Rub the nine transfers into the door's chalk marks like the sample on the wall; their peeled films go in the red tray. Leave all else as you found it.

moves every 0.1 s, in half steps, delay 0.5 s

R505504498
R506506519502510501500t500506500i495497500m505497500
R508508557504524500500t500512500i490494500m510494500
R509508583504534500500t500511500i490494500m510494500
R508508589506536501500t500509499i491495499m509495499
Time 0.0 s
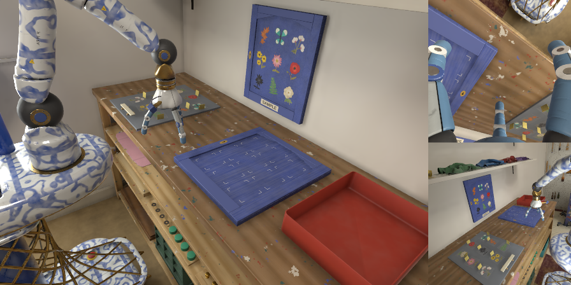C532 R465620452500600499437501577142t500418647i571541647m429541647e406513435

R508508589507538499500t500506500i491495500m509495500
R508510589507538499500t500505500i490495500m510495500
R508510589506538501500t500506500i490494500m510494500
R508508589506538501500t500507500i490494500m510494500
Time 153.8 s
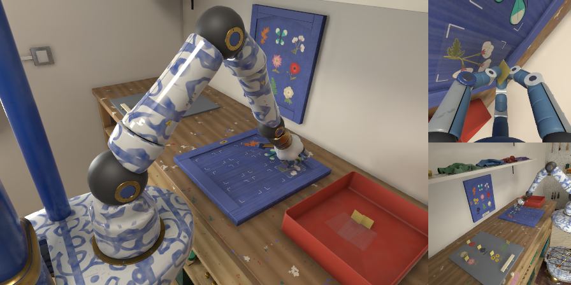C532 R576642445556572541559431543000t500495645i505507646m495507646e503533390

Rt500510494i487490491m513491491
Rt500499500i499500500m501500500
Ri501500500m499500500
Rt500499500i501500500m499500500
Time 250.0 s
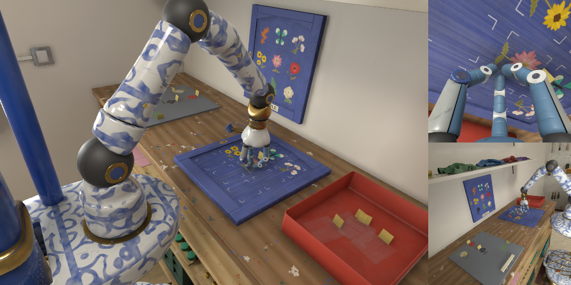C532 R538641442499600500580501559017t500483646i514508646m486508646e486529405

hold
hold
hold
R506518501
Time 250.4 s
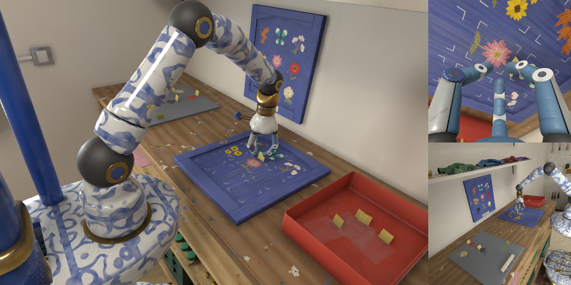C532 R545636451499600499581501559023t500480646i517510647m483510647e490535410

R511534501500502500500
R506542501
R501536498
R498522499
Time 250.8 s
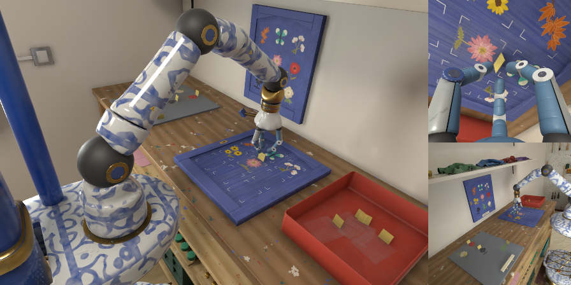C532 R547636454499600500581501559024t500480646i517510647m483510647e491536411

hold
R498504499
hold
Rt500502500i498498500m502499500
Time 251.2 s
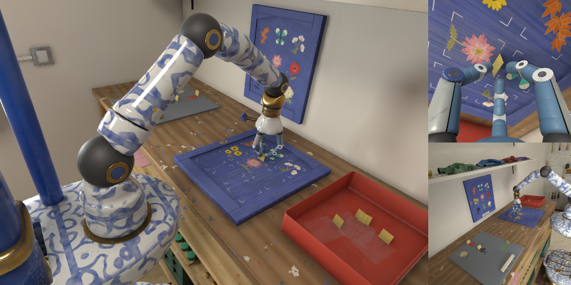C532 R548643454499600499581501559024t500480646i517510647m483510647e493540413

R498502499t500505500i496497500m504498500
R496502498m504498500
R496500498t500505500i495498500m504498500
Rt500505500i495498500m504498500
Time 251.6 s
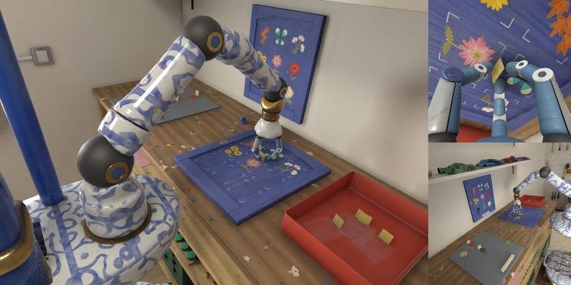C532 R548644454499600500581501559024t500480646i517510647m483510647e493540413

Rt500505500i495498500m504498500
Rt500505500i495497500m505497500
Rt500505500i495497500m505497500
Rt500503500i495497500m505497500
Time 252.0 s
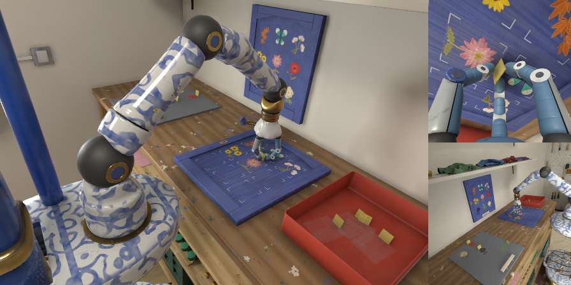C532 R547644454499600500581501559015t500484646i514508647m486508647e493540412

Rt500499499i500499499m505497499
Rt500504498i496497497m504497497
R501504498502500496500t500508496i491494494m508495494
R497502496508500489500t500515492i483490488m515490488
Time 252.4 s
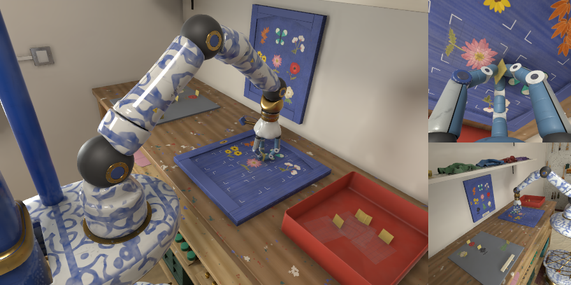C532 R547644454499600500581501559004t500490647i508505647m491506647e493539412

R495500493514500478500t500520488i475485480m523486481
R491500491520500472500t500521487i475484479m524485480
R490500492521500470500
R492500493521500470500
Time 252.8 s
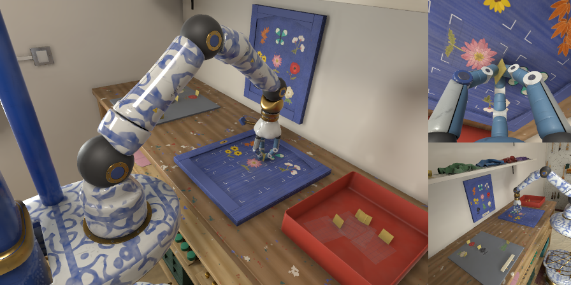C532 R548644454500600500581500559001t500491647i506504647m493505647e493539412

R492498493521500470500t500519488
R492498493521500470500
R490498492521500470500
R490500492521500470500
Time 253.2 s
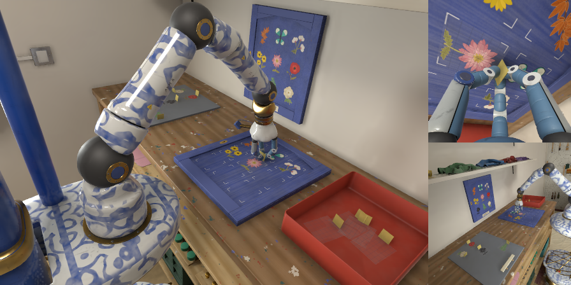C532 R547644453518598513579478557000t500493645i505505646m494505646e486531408

R491500491523500471500
R491500491523500471500
R491500491519500474500
R496502495512500482500
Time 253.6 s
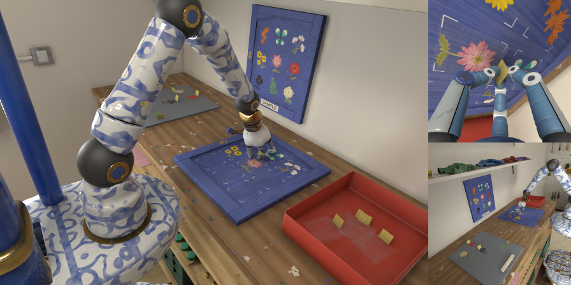C532 R545643452537589527572454553000t500493645i505505646m494505646e481526404

R498502499
hold
hold
hold
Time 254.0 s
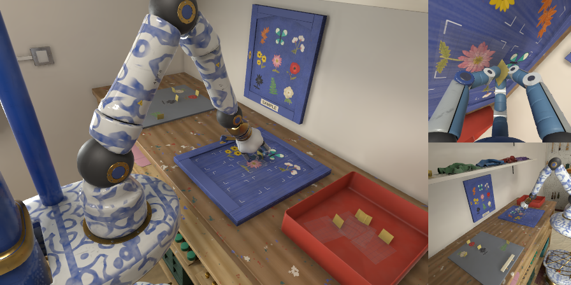C532 R544642450553575539560434544000t500494645i505505646m494505646e479525403

hold
Rt500510495i487491491m513491491
Rt500499500i499500500m501500500
Ri501500500m499500500
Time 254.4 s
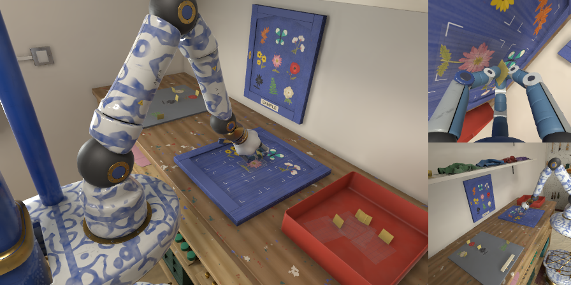C532 R543641450556572541558431543000t500494645i505505646m494505646e479525403

Rt500498500i501500500m499500500
Rt500498500i501500499m499500499
Rt500497500i502500499m498500499
Rt500496500i503501499m498501499
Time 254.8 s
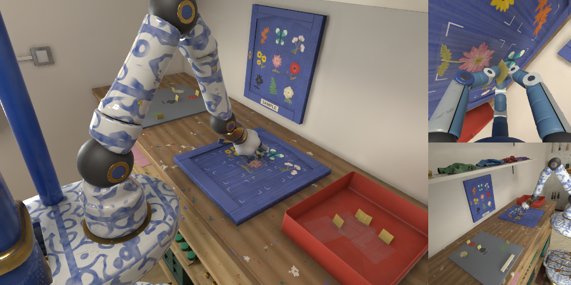C532 R543641450556572541558431543000t500493645i505506647m494506646e479525403

Rm498501500
hold
Rt500499500m499500500
Rt500501500
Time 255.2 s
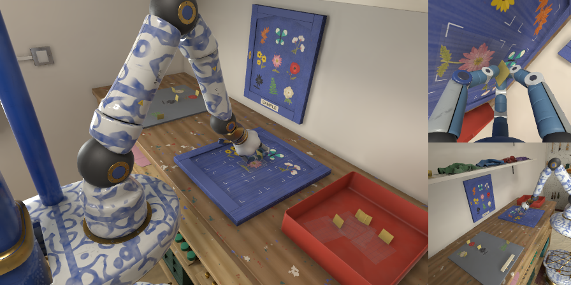C532 R544642450556572541558431543005t500490645i508507646m492507646e480525403

hold
hold
R502500496t500493500i507503500m494502500
R503498495t500486501i512505500m488505500
